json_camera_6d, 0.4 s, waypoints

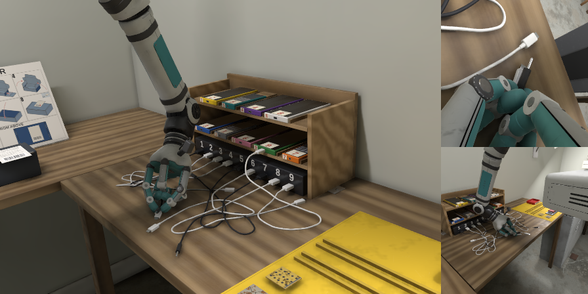R -133 135 973, -16 88 -44, -89 7 46, 8, tips 0 -8 145, -20 7 93, 7 10 147, 16 0 117, 11 -10 118. Base. Camera 459, -7 -94 -34
{"arm": {"position": [-0.133, 0.135, 0.973], "rotation": [-0.435, -0.465, -0.771, -0.887, 0.072, 0.457], "gripper": 0.008, "thumb": [0.000, -0.008, 0.145], "index": [-0.020, 0.007, 0.093], "middle": [0.007, 0.010, 0.147], "ring": [0.016, 0.000, 0.117], "little": [0.011, -0.010, 0.118]}, "base": [0.000, 0.000, 0.000]}

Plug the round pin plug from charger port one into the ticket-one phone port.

{"arm": {"position": [-0.133, 0.134, 0.973], "rotation": [-0.461, -0.449, -0.765, -0.877, 0.104, 0.468], "gripper": 0.000, "thumb": [0.000, -0.001, 0.141], "index": [-0.020, 0.007, 0.093], "middle": [0.005, 0.007, 0.146], "ring": [0.015, -0.006, 0.113], "little": [0.013, -0.005, 0.114]}, "base": [0.000, 0.000, 0.000]}
